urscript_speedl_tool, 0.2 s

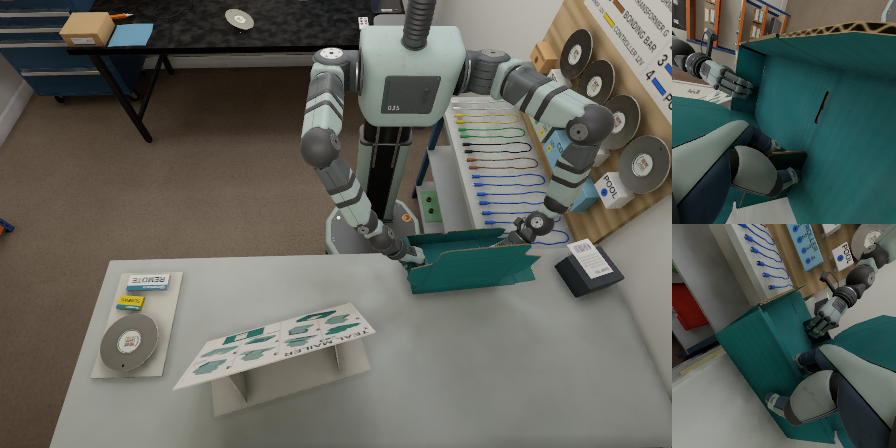R 230 985 421, 8 98 -20, 99 -6 11, 17, tips 13 29 103, 17 59 105, 3 59 106, -10 58 102. L 478 1000 420, 3 91 -41, 100 0 8, 0, tips 11 -30 104, 17 -39 105, 3 -40 105, -10 -41 102. Base. Camera 1874, 0 86 50, 100 0 0

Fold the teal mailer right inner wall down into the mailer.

speedl(in_tool([0.000, -0.002, 0.000, -0.13, 0.00, 0.03]), a=5) # right
rq_move(255) # right
set_thumb([0.000, 0.000, 0.000]) # right
set_index([0.000, 0.000, 0.000]) # right
set_middle([0.000, 0.000, 0.000]) # right
set_ring([-0.001, -0.006, 0.000]) # right
speedl(in_tool([0.000, 0.000, 0.000, 0.00, 0.00, 0.00]), a=5) # left
rq_move(255) # left
set_thumb([0.000, 0.000, 0.000]) # left
set_index([0.000, 0.000, 0.000]) # left
set_middle([0.000, 0.000, 0.000]) # left
set_ring([0.000, 0.000, 0.000]) # left
set_base([0.000, 0.000, 0.00])
